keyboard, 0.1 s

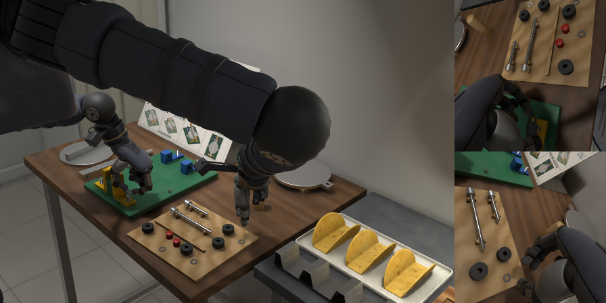R 37 619 903, 0 100 0, -3 0 100, 19, tips 15 30 124, 23 63 125, 7 64 125, -10 40 66, -22 39 59. L -232 640 1029, -24 97 1, -97 -24 4, 4, tips 17 -33 107, 19 -58 109, 6 -45 62, -10 -42 56, -22 -42 51. Base. Camera 699, 0 46 89, 100 0 0

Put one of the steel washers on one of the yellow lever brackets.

R> x1 L> a2 f2 w3 q1 x3
